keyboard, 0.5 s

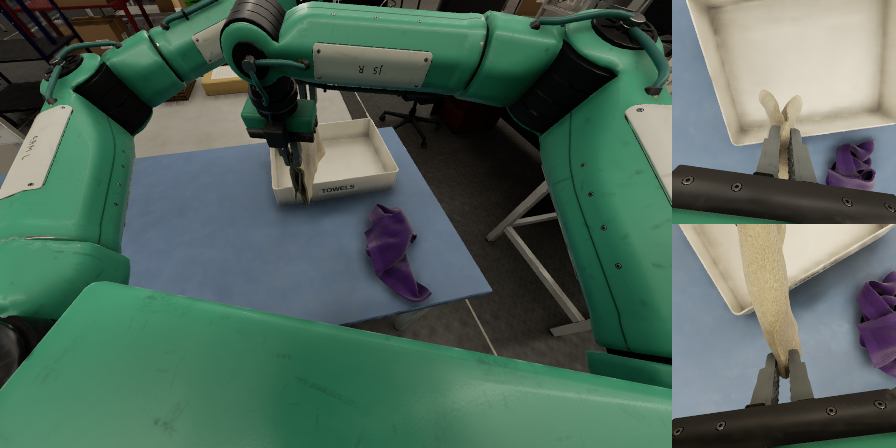R -88 300 370, 2 98 18, 99 0 -13, 11. L -66 298 559, 0 100 1, 99 0 -13, 9. Base. Head 10 55. Camera 543, 0 82 57, 100 0 0

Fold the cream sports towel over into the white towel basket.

R> a20 f7 w51 q8 x5 L> a46 f7 w50 i1 q8 x4
